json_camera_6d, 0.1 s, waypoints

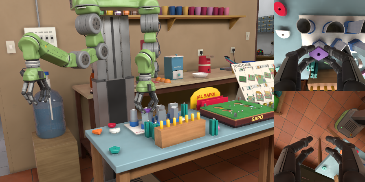R -445 43 1087, 5 98 20, 47 -20 86, 34, tips 19 -25 146, 18 25 146, -18 25 146, -18 -25 146. L 48 93 1205, 4 98 20, 91 -12 39, 23, tips 19 19 146, 18 -20 145, -18 -20 145, -18 20 145. Base. Camera 1236, -5 -98 -20
{"right": {"position": [-0.445, 0.043, 1.087], "rotation": [-0.879, -0.049, 0.475, 0.474, -0.198, 0.858], "gripper": 0.034, "thumb": [0.019, -0.025, 0.146], "index": [0.018, 0.025, 0.146], "middle": [-0.018, 0.025, 0.146], "ring": [-0.018, -0.025, 0.146]}, "left": {"position": [0.048, 0.093, 1.205], "rotation": [-0.407, -0.164, 0.899, 0.912, -0.120, 0.392], "gripper": 0.023, "thumb": [0.019, 0.019, 0.146], "index": [0.018, -0.020, 0.145], "middle": [-0.018, -0.020, 0.145], "ring": [-0.018, 0.020, 0.145]}, "base": [0.000, 0.000, 0.000]}

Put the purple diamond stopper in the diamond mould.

{"right": {"position": [-0.445, 0.043, 1.087], "rotation": [-0.879, -0.052, 0.474, 0.475, -0.200, 0.857], "gripper": 0.034, "thumb": [0.019, -0.025, 0.146], "index": [0.018, 0.025, 0.146], "middle": [-0.018, 0.025, 0.146], "ring": [-0.018, -0.025, 0.146]}, "left": {"position": [0.028, 0.076, 1.196], "rotation": [-0.414, -0.164, 0.895, 0.909, -0.128, 0.397], "gripper": 0.040, "thumb": [0.018, 0.029, 0.146], "index": [0.018, -0.033, 0.146], "middle": [-0.018, -0.033, 0.146], "ring": [-0.018, 0.030, 0.146]}, "base": [-0.001, 0.000, 0.000]}
